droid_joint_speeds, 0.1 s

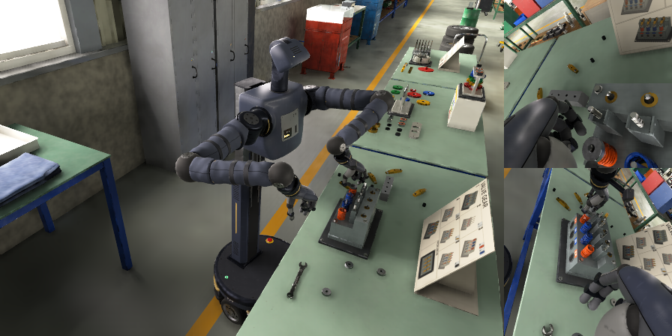R joints 65 85 -54 104 122 -82 -58, 419 -369 1089, 1 0 -100, 21 98 0, 36, tips 14 21 125, 24 72 125, 6 72 125, -10 40 66, -21 39 60. L joints 102 8 -109 112 82 -105 160, 428 45 990, 0 0 -100, -53 -85 0, 19, tips 17 -23 106, 17 -71 108, 6 -43 74, -10 -39 64, -22 -39 57. Torso joints 730. Base. Camera 883 -1178 1823, -54 66 -53, 76 65 3

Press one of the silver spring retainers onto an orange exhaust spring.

[0.00, 0.00, 0.00, 0.01, 0.00, 0.00, 0.00, 0.62, 0.000, 0.000, 0.000, 0.000, 0.000, 0.000, 0.000, 0.000, 0.000, 0.000, 0.000, 0.000, 0.000, 0.000, 0.000, 0.00, 0.00, 0.00, 0.01, 0.00, 0.00, 0.00, 0.80, 0.000, 0.000, 0.000, 0.000, 0.000, 0.000, 0.000, 0.000, 0.000, 0.001, -0.009, 0.015, -0.005, 0.001, 0.016, 0.000, 0.000, 0.000, 0.00]
